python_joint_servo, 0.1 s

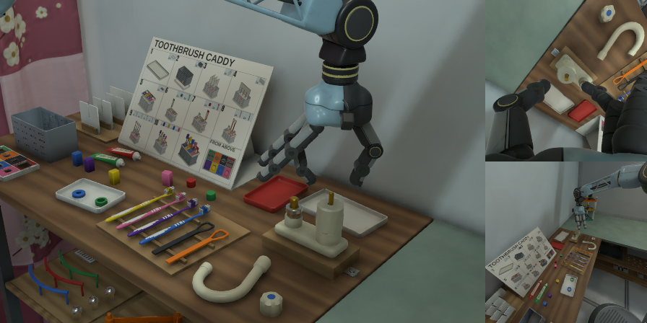R joints 34 58 39 65 145 -68 29, 882 -228 187, 0 0 -100, -90 43 0, 58, tips 0 -42 176, 30 124 158, 0 40 178, -30 124 158. Torso joints 549. Camera 347 -1058 683, 36 83 -44, 92 -40 0
arm.servo_j([0.600, 1.016, 0.676, 1.130, 2.527, -1.185, 0.501])
arm.gripper.move(0.058)
arm.move_thumb(0.000, -0.042, 0.176)
arm.move_index(0.030, 0.124, 0.158)
arm.move_middle(0.000, 0.040, 0.178)
arm.move_ring(-0.030, 0.124, 0.158)
torso.move(0.549)

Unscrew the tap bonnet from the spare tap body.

arm.servo_j([0.600, 1.023, 0.674, 1.137, 2.522, -1.173, 0.503])
arm.move_index(0.030, 0.125, 0.157)
arm.move_ring(-0.030, 0.125, 0.157)
